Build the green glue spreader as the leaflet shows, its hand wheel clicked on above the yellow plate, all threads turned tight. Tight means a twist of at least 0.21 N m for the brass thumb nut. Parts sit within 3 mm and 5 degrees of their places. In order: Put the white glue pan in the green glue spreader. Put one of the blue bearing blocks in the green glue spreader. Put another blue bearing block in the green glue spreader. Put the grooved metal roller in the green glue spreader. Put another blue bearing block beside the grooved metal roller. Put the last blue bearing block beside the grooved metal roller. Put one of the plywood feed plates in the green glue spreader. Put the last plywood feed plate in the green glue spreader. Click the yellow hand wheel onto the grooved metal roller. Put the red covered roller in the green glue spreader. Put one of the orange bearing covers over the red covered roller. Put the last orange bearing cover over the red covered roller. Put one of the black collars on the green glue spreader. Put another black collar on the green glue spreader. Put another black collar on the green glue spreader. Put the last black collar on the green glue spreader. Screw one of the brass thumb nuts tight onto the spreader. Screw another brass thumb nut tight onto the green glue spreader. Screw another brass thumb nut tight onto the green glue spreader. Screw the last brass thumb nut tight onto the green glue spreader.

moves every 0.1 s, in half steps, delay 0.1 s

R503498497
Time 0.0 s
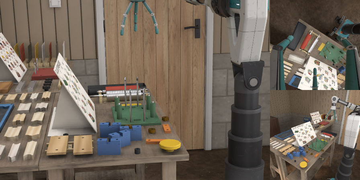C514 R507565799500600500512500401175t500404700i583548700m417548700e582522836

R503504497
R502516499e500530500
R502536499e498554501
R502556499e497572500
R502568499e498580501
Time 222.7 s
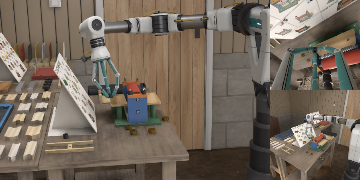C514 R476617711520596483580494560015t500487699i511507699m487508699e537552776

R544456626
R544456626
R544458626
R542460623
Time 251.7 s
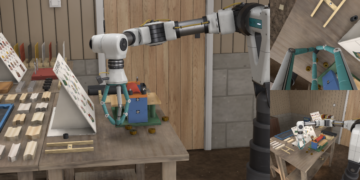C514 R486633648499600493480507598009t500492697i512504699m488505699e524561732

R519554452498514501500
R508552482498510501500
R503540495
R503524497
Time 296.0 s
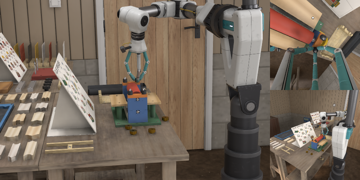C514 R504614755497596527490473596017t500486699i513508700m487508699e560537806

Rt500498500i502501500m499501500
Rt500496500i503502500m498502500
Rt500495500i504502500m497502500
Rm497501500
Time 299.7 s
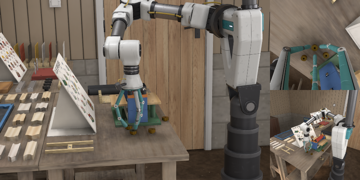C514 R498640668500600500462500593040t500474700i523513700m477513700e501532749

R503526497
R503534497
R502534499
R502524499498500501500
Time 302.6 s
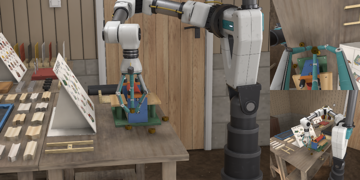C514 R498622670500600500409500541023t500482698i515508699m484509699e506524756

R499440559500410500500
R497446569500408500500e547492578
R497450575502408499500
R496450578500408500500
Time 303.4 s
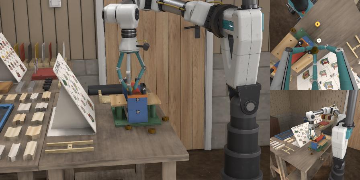C514 R496607692500600499413500450023t500482698i515508699m484509699e520524778

R499490533502460499500
R500502518502474499500
R501506507
hold
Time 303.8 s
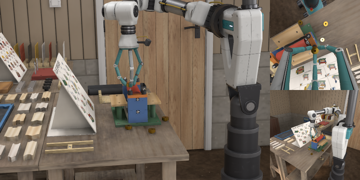C514 R496606697501600499424500435023t500482698i515508699m484509699e523526781

hold
Ri488495496
hold
hold
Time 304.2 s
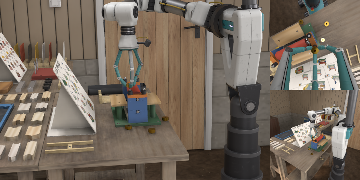C514 R496607697501600500424500435023t500483698i515509699m484509699e523526781

R504498499501500502500
R506500500e507494505
R506504500e505496503
R504506499
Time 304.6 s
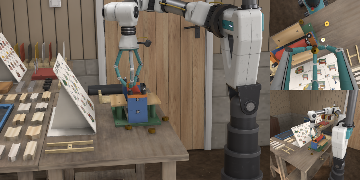C514 R496607697500600500424500435023t500483698i515509699m484509699e523525781

R503506497
R503508497
R503508497
R503510497
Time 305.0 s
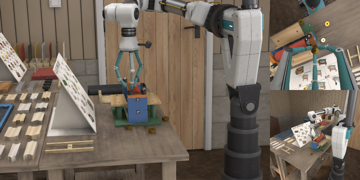C514 R497609697500600500424500435023t500483698i515509699m484509699e523525781

R502508499
R502498499
hold
hold
hold
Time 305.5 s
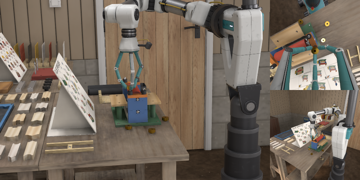C514 R497609697500600500424500435023t500483698i515509699m484509699e523526781

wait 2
R503498500500508500500
R503498500500548500500
R503498500500594500500
R502498499500632500500e505492503
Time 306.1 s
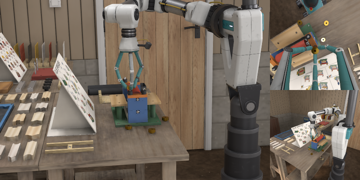C514 R497609697500600500414500450023t500483698i516509699m485510699e523526781

R502498499500650500500
R502498499500656500500t500507498i486495496m512491496
R502498499500660500500e506488500
R503498500500660500500
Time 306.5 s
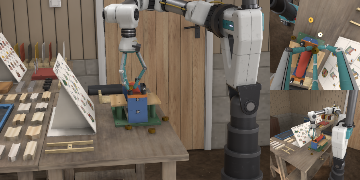C514 R496609697500600500404500528023t500483698i516509699m485510699e523524781

R503498500502660499500
R504498499502660499500e505488503
R504498499502660499500
R504498499500660500500
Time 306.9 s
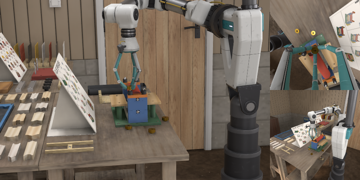C514 R496609697501600500458500591023t500482698i516509699m485509699e524522780

R504498499500660500500e508488503
R504498499500660500500i485496496
R504498499500660500500
R504498499500660500500e507488502
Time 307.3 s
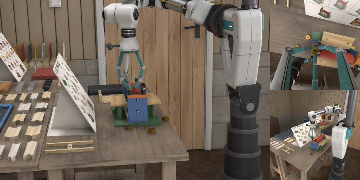C514 R496609697500600499550500587023t500482698i516509699m485509699e524520780

R504498499500662500500
R504498499499662498500e508482501
R503498497499660498500
R503498497499660498500
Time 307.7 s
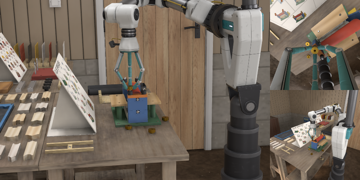C514 R496609697500600499596500529023t500482699i515509699m484509699e525517780

R505498496502660499500e504484499
R503496497502660499500
R503498497502660499500e501500502
R503496497500660500500
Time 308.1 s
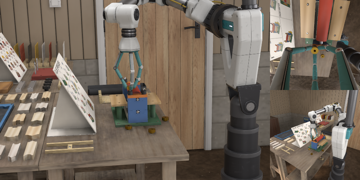C514 R496609697500600499585500447023t500482699i515509699m484509699e525515779

R503498497500660500500
R503498497500660500500
R503498497500654500500t500506498i491497497m510494496e504488499
R500498497500616500500t500502499i497499499m503498499
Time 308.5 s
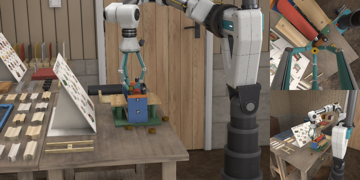C514 R497609697500600500517500401023t500482698i515509699m484509699e525514779

R500500497500564500500t500499500i501500500m499500500
R500500497500484500500t500498500i501501500m499500500
R500500500500414500500t500498500i501501500m498501500
R500500500500366500500t500498500i501501500m498501500e502522511
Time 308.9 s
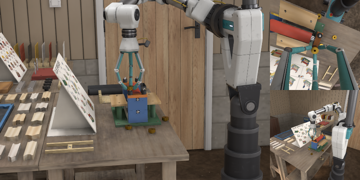C514 R496609697500600500505500400027t500480699i517510699m482510699e525514778

R502500499500344500500i501501500
R503498497500336500500i502501500m499501500
R503498497501334502500t500499501i502501500m499501500e501518510
R502498499500332503500
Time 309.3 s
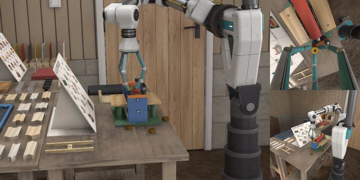C514 R496609697500600499578499437031t500478699i519511699m481511699e525517779

R502498499498332501500
R503498497500332500500t500499500e501520510
R502498499500334500500
R502498499501334502500
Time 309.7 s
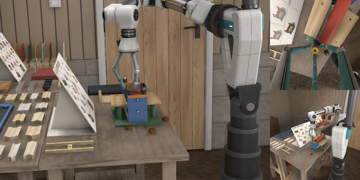C514 R496610697501600499598499521033t500477699i520511699m480511699e524520780

R503496497500334503500e502516509
R503498497498332501500
R503498497500332500500
R503498497500332500500e500516506
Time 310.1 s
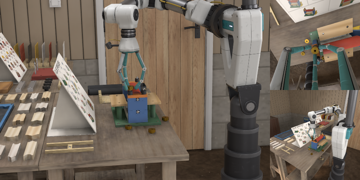C514 R496609697501600499545500589033t500477699i520511699m480511699e524522780

R502498499501334502500
R502498499498334501500e504512507
R504498499500332500500
R503496497500332500500
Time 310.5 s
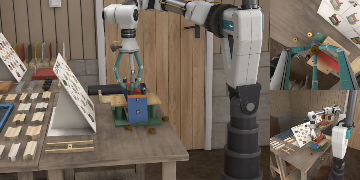C514 R496609697501600500459500591033t500477699i520511699m480511699e523524780

R503498497500332500500e501516507
R503498497498334501500
R502498499498334501500e505512509
R502498499501332502500
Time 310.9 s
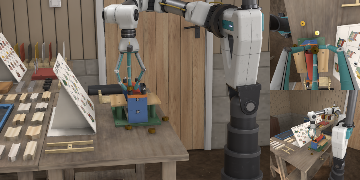C514 R496609697500600500403500525033t500477699i520511699m480511699e523526781

R502498499501332502500
R503498497501332502500e504510507
R503498497500340500500t500502500i498499500m502499500
R502498499500380500500t500505500i496498500m504498500
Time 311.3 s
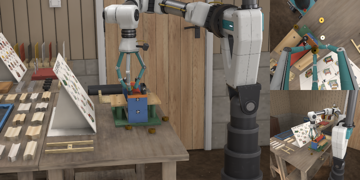C514 R496610697500600500419500441032t500477699i519511699m480511699e523528781

R502496499500428500500
R502498499500468500500t500505500i496498500m504498500
Rt500502500i499499500m502499500
Rt500506498i493495498m507496498
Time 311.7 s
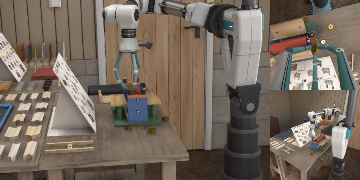C514 R496609697500600500442500419025t500481700i516510700m484509700e523528781

Rt500508497i491493496m509495496
hold
Rt500508498i490493497m510495497
R503496497500508500500
R503496497500550500500
R503496497500598500500e504494502
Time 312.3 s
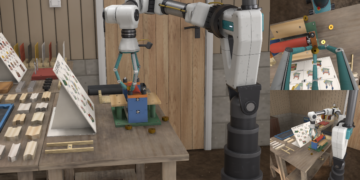C514 R496609697500600500440500420023t500482699i516509699m485509699e523528781

R503498497500636500500
R503498497500656500500i488496496m508493497e505490503
R502498499500664500500
R502498499500666500500t500509498i487496496m509491497e504488499
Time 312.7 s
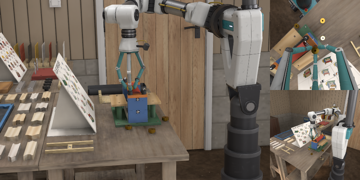C514 R496609697500600500403500475023t500482699i516508699m485510699e523527781

R502498499500668500500t500510497i486495495m511491496
R502496499500668500500t500511496i484495495m512490495
R502498499500668500500e505492503
R502496499500666500500
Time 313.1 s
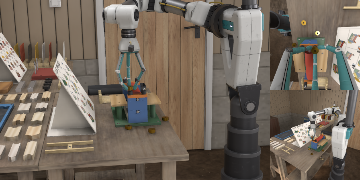C514 R496610697500600500420500560022t500482699i516508699m485509699e523525781

R502496499500666500500e507484502
R502496499500666500500
R503496500500668500500
R503496500500668500500e507490502
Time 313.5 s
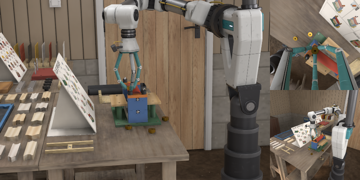C514 R496610697500600500496500600022t500482699i515508699m485509699e523523780

R504496499500668500500
R504496499500668500500e508486503
R503496497500668500500
R503496497500666500500e506486500
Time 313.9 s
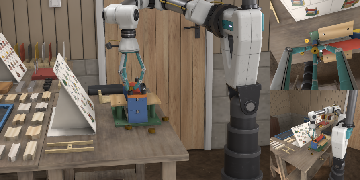C514 R496610697500600500575500566022t500482699i515508699m484509699e524521780

R503496497500666500500
R503496497500666500500e507484502
R503496497500668500500
R503496497500668500500e506482498
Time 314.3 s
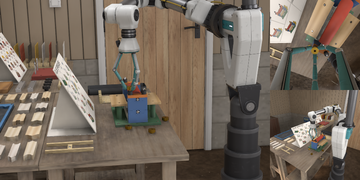C514 R496610697500600499599500483022t500482699i515509699m484509699e524518780

R503496497500668500500
R503496497500668500500e506482498
R502496499500668500500t500511497i485496495m513489495
R502496499500660500500t500508498i489497496m510492496e506482498
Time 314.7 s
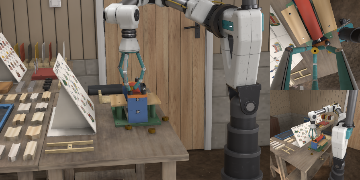C514 R496610697500600500549500413022t500482699i515509699m484509699e525515779

R500496497500620500500t500503499i496499499m503497499
R500498497500564500500t500499500i501499500m500501500
R500498497500484500500t500498500i501500500m499501500
R503498497500414500500t500498500i501501500m498501500e502514509
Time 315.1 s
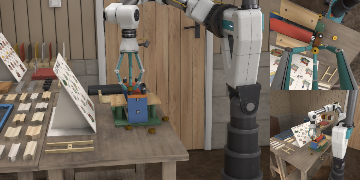C514 R496610697500600500491500400025t500481699i517509700m484510700e525514778

R503498497500366500500t500498500i501502500m497501500
R504498499500344500500t500498500
R502498499500336500500t500499500i502501500m498501500e502522514
R502498499500334500500t500499500i502501500
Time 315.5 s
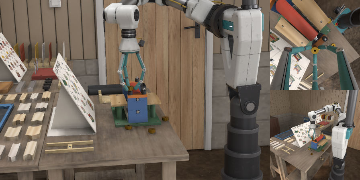C514 R496610697500600499554500416030t500478699i518511700m481511700e525517779

R502498499498334501500
R503498497498334501500e503522513
R503498497500334503500
R504498499501332502500e501514507
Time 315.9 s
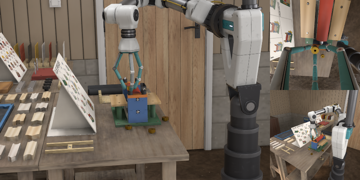C514 R496610697501600499599499488033t500477699i520511700m480511700e524519780

R503498497501332502500t500499500
R502498499501332502500
R502498499500332500500e501514507
R502498499500334500500
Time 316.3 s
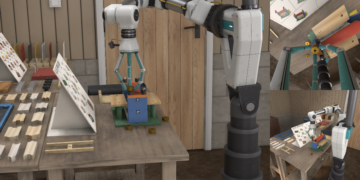C514 R496610697500600500571500570033t500477699i520511700m480511700e524522780

R503498497500334500500
R503498497498334501500e502514506
R503498497498332501500
R502498499500332500500
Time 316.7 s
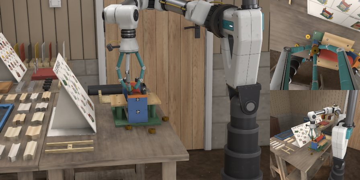C514 R496610697501600500491500600033t500476699i520511700m480511700e523523780

R503496497501332502500
R502498499501332502500e501512504
R502498499500332500500
R502498499500334500500
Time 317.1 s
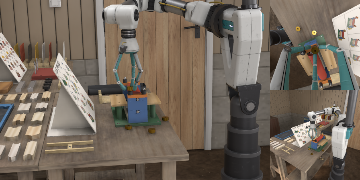C514 R496610697500600500417500555033t500476699i520511700m480511700e523525781

R503498497500334500500e502514506
R503498497500334500500
R503496497500332500500
R503496497500340500500t500502500i497498500m503498500e504510507
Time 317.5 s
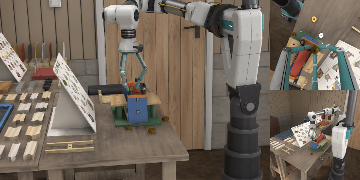C514 R496610697500600500405500470033t500476699i520511700m480511700e523527781

R502498499500380500500t500504500i495497500m505497500
R502498499500428500500
Rt500504500i496498500m504498500
R503498497501488502500t500504501i499500500m501500500
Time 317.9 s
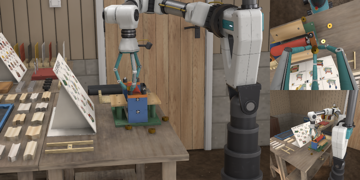C514 R496610697500600500440500420026t500480699i516510700m483509700e523528781

Rt500501500i496497499m504499499
Rt500505498i491494497m510495497
Rt500509496i486491494m515492494
Rt500510496i485491494m516492494
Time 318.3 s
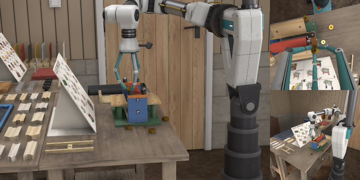C514 R496610697500600500442500418023t500481699i515509700m484508700e522528781

R503498500500508500500
R503498500500550500500m515494495
R504498499500598500500i486491495
R503496497500638500500e505494506
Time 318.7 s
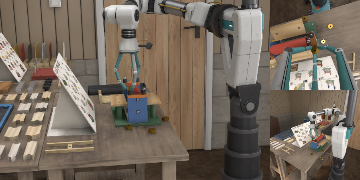C514 R496610697500600500428500431022t500482698i515509700m485508699e523528781

R503496497500656500500t500507498i488493495m512494495
R503496497498662501500t500505499i490494497m510495497e508490506
R503498497498666501500t500506498i488493495m511494496
R503496497498666501500t500508498i486493495m513493496e508490506
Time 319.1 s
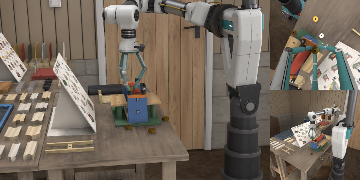C514 R496610697500600500400500508023t500481699i516509700m485509699e523526781

R503496497500668500500t500509497i484492494m514492495
R503496497500668500500e505488503
R503496497500668500500
R502496496500666500500e505488503
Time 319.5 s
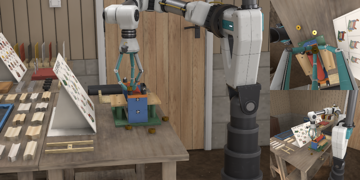C514 R496610697500600501444500583022t500482698i516509699m485508699e523525780

R500496497498666501500
R502496499498666501500e508488503
R502496499498668501500
R502496499500668500500e507486502
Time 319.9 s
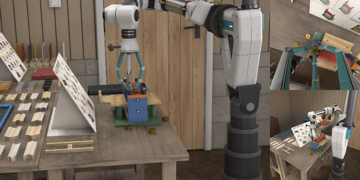C514 R496610697500600500528500596022t500481698i515509699m485508699e523523780

R502496499500668500500
R500496497500668500500
R502496499500668500500e507486502
R502496499500666500500
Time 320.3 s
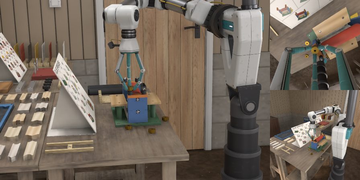C514 R496610697500600500592500538022t500482698i515509699m485508699e524521780

R502496499500666500500
R502496499500666500500e508484503
R502496499500668500500
R503496500500668500500
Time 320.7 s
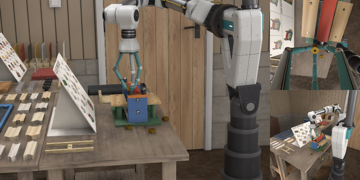C514 R496610697500600500588500452022t500482698i515509699m485508699e524518779

R503496497500668500500e507480499
R504496499500668500500
R504496499500660500500t500507498i488494496m511495496
R504496499500620500500t500502500i496498499m504498499
